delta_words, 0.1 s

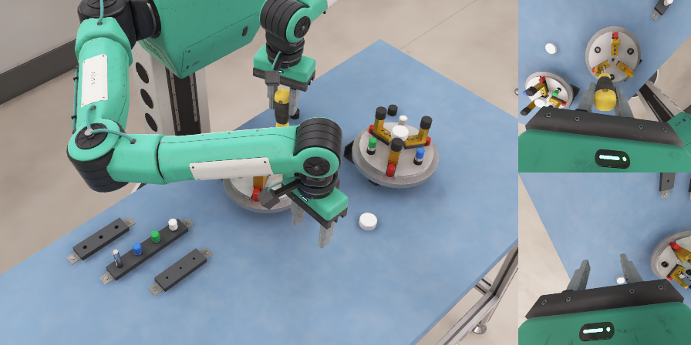R 88 893 659, 0 100 0, -66 0 76, 56. L 44 851 938, 0 100 0, -90 0 43, 32. Base. Camera 1116, 0 75 66, 100 0 0

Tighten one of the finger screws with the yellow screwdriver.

R right 0 L right 1 down 5 near 1 cw 29 tipleft 1 close 32 B500500500
